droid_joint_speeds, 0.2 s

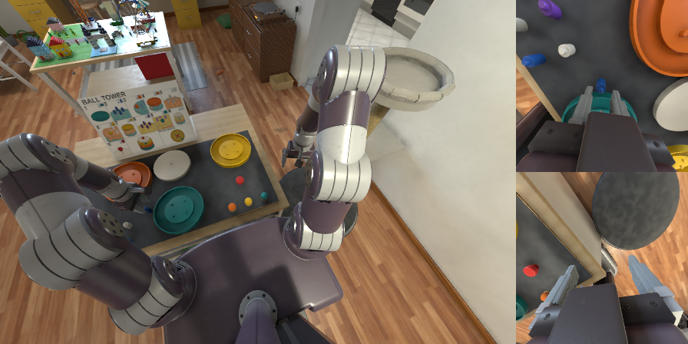R joints 24 20 19 120 0 21 0, 344 -316 922, 0 0 -100, -41 -91 0, 94. L joints 22 34 26 97 1 22 41, 412 329 850, 0 -1 -100, 90 -43 0, 35. Torso joints 709. Base. Camera 5 -23 1569, 48 -17 -86, -34 -94 0

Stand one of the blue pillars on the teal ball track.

[0.00, 0.00, 0.00, 0.00, 0.00, 0.00, 0.00, 0.00, 0.02, 0.25, 0.08, -0.15, 0.01, -0.18, -0.03, 0.63, 0.001, 0.000, 0.000, 0.00]
